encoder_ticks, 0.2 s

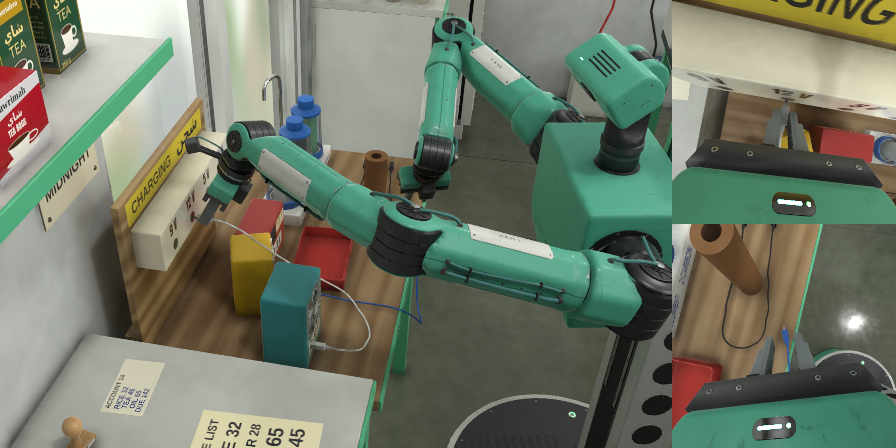R joints 116 60 -123 144 -101 102 -18, 366 -345 93, 9 -49 -87, -99 -16 -1, 29. L joints 106 0 -100 50 -90 70 -141, 815 -63 244, 48 -10 -87, -22 -98 -1, 11. Torso joints 538. Base. Camera 586 1211 1148, -2 -81 -59, -100 2 1
3365,2735,644,3692,895,3206,1840,29,3253,2046,913,2618,1023,2840,449,11,538,0,0,2048

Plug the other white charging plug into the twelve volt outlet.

3365,2735,643,3691,895,3206,1839,29,3248,2031,915,2586,1025,2839,431,0,538,0,0,2048
